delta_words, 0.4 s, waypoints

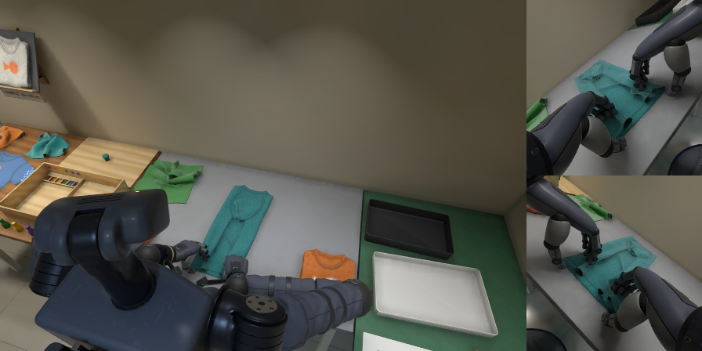R -136 998 481, -18 98 9, -3 -10 99, 46, tips 15 16 125, 21 77 125, 4 77 126, -13 78 122, -28 80 109. L -246 997 522, 20 98 -3, -61 10 -78, 46, tips 15 -17 124, 21 -77 125, 4 -78 125, -13 -78 122, -27 -80 110. Base. Camera 1020, -1 72 69, 100 2 0

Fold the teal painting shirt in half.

R down 7 away 1 tipaway 1 open 1t500500500i500500500m500500500r500500500l500500500 L down 7 near 1 tipaway 1 ccw 1t500500500i500501500m500500500r500501500l500500500 B500500500
